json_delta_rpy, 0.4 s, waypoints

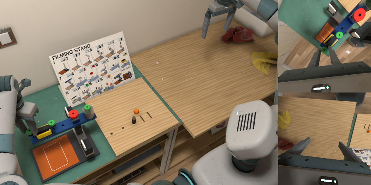R 682 -398 348, 0 0 -100, 0 100 0, 128. L 558 569 263, 0 0 -100, -59 -81 0, 35. Camera -92 431 1123, 57 -30 -76, -44 -90 2

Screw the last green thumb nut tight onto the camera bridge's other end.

{"right": {"position": {"x": 0.0, "y": 0.3, "z": 0.1}, "rotation": {"roll": 0.0, "pitch": 0.0, "yaw": 0.1}}, "left": {"position": {"x": -0.2, "y": -0.6, "z": -0.3}, "rotation": {"roll": -0.1, "pitch": 0.1, "yaw": 0.1}, "grip": 0.00}}
